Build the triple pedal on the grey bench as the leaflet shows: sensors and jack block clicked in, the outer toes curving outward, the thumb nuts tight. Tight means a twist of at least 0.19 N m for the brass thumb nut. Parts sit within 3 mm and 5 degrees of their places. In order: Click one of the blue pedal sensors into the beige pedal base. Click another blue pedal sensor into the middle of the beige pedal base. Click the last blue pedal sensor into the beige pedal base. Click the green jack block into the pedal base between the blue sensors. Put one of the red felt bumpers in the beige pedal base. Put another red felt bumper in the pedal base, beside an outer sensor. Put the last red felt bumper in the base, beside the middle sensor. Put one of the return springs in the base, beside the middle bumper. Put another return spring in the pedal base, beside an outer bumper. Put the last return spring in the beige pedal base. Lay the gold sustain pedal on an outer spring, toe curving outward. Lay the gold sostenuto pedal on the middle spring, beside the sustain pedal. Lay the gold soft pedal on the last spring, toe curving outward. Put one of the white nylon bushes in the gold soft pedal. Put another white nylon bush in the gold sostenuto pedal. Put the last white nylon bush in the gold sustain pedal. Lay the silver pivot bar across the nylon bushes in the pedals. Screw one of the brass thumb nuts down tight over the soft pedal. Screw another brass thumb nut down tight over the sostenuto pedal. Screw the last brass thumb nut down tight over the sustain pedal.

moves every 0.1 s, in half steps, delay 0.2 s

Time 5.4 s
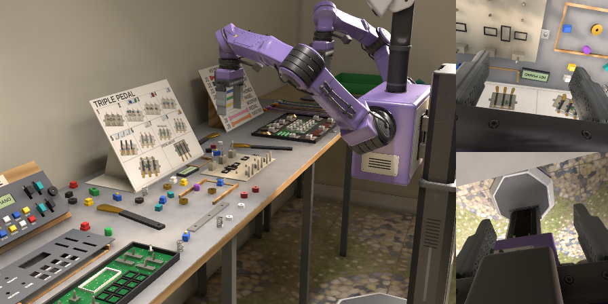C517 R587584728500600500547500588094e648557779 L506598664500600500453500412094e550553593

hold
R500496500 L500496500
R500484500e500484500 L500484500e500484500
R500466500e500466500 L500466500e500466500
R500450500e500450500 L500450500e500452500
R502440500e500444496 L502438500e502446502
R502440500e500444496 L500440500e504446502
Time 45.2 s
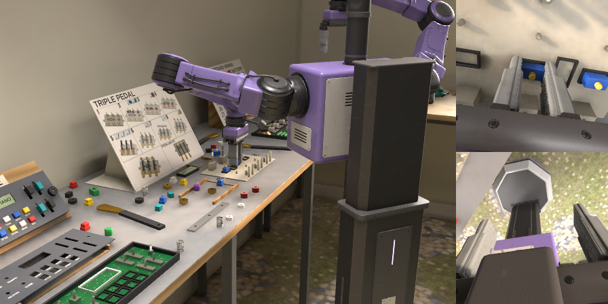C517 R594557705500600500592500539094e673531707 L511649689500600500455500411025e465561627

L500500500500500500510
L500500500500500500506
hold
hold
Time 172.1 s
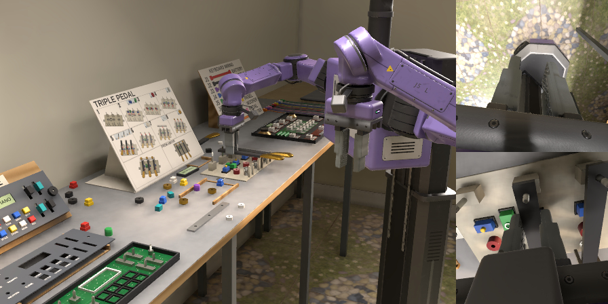C517 R507640691500600500544500590021e567576749 L563588499500600500424500566027e635574490

R502510500
R502512500
R500510500
R500506500
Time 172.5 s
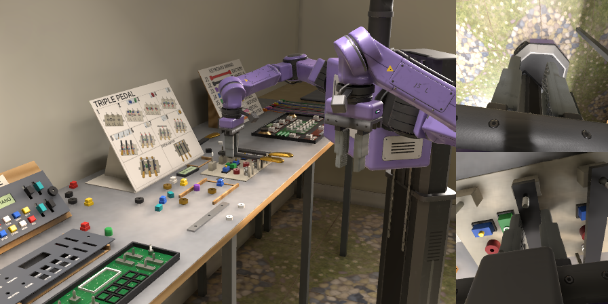C517 R507642691500600500544500590021e566576749 L563588499500600500424500566027e635574490

hold
hold
R502500498500500500510
R500500498500500500506
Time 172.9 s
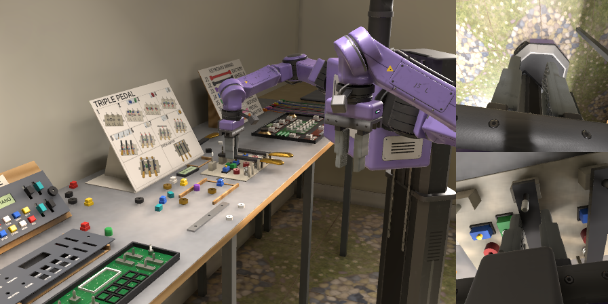C517 R507643691500600500544500590021e566576749 L563588499500600500424500566027e635574490

hold
hold
hold
hold
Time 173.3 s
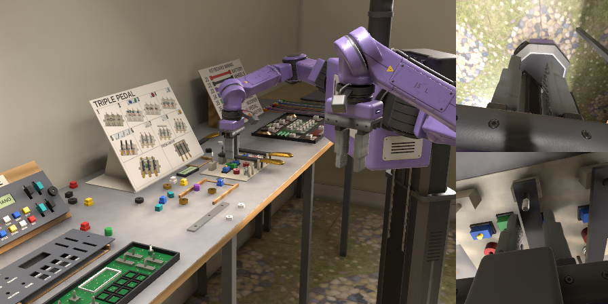C517 R507643690500600500544500590027e566576749 L563588499500600500424500566027e635574490

R500478502
R499456506500502500509
R494442515500512500500
R488446529500528500500
R479458544500556500500
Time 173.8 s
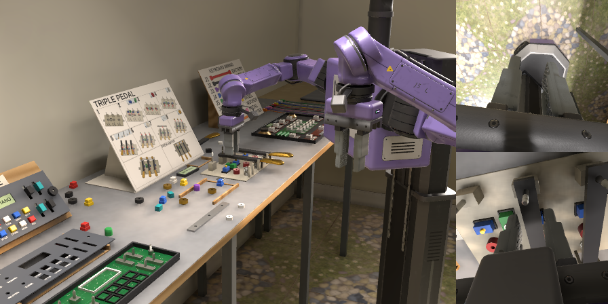C517 R507639691499600500545500589037e567576749 L563588499500600500424500566027e635574490

R475472555500582500500
R472486561500600500500
R475494559500606500500
R475498555500608500500
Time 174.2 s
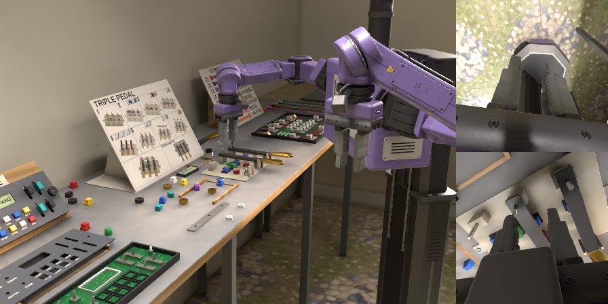C517 R503631699499600500575501566036e570578750 L563588499500600500424500566027e635574490

R475500553500608500500
R478500550500608500500
R478500548500608500500
R478500546500608500500
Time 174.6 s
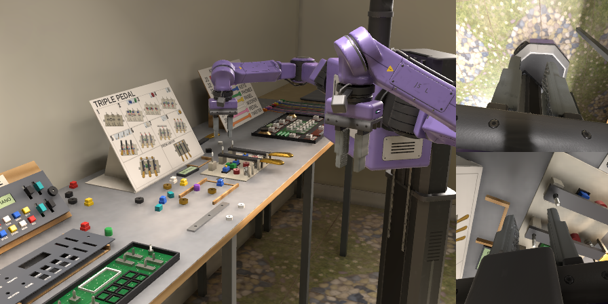C517 R498631711500600500600500495036e573579751 L563588499500600500424500566027e635574490

R478500546500608500500
R479500544500608500500
R479500542500608500500
R479500542502608500500
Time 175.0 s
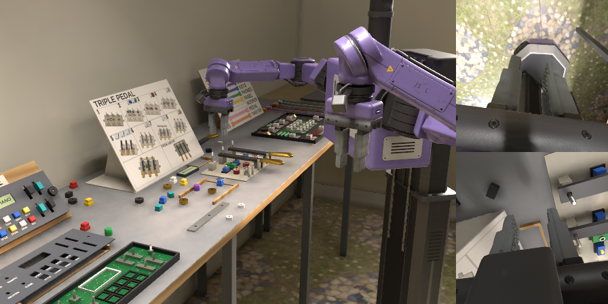C517 R495631719500600500574500433036e573580751 L563588499500600500424500566027e635574490

R479500542502608500500
R479500542500608500500
R477498542500608500500
R477498542500608500500
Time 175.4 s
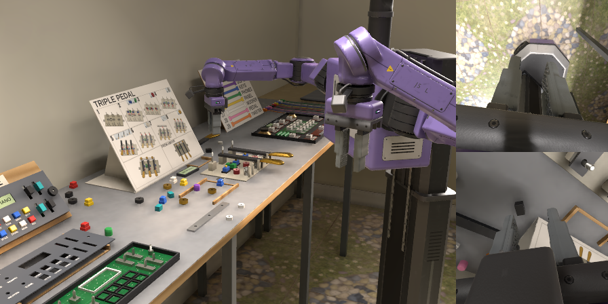C517 R491631726500600500522500403036e572579751 L563588499500600500424500566027e635574490

R477500544500608500500
R475500543500608500500
R474500545502608500500
R472500545502608500500
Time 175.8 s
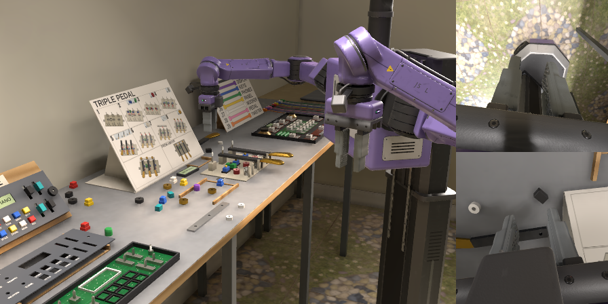C517 R487631734500600499455499411036e570578750 L563588499500600500424500566027e635574490

R472502547502610500500
R470502549500610500500
R469506553500608500500
R467512554500602502500
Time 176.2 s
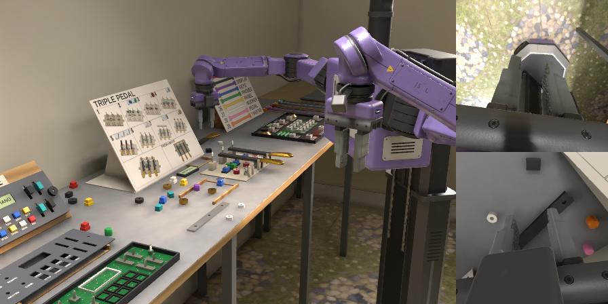C517 R482631742500600500408500460036e566575749 L563588499500600500424500566027e635574490

R468520551502592502500
R478526536502572500500
R487528521502552500500
R495520507500528500500
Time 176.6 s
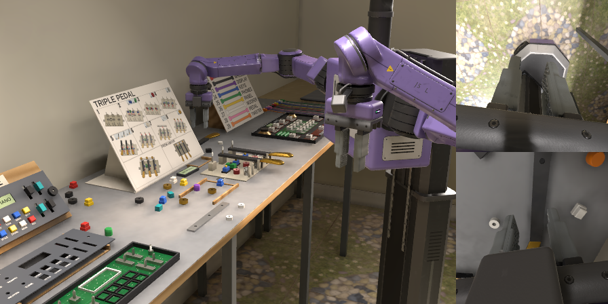C517 R476634752500600500402500521036e561572747 L563588499500600500424500566027e635574490

hold
hold
hold
R493508487
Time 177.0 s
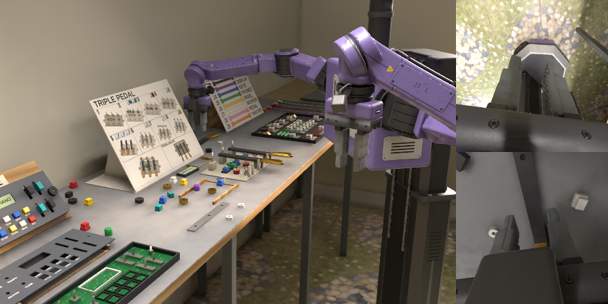C517 R475637753500600500408500538036e558571746 L563588499500600500424500566027e635574490

R487518472
R486528466
R488534468
R492542481
R495546489500498502500
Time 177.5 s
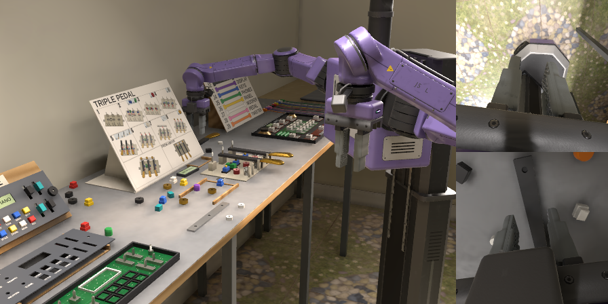C517 R474640750500600500407500538036e556570745 L563588499500600500424500566027e635574490

R498546498
R500538500
R500524500
hold
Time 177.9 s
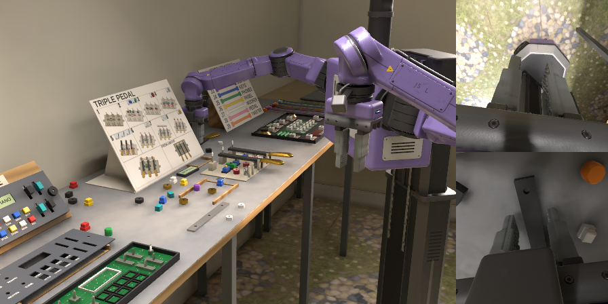C517 R472648747500600500407500537036e554571744 L563588499500600500424500566027e635574490

hold
hold
R500500502500500500464
hold
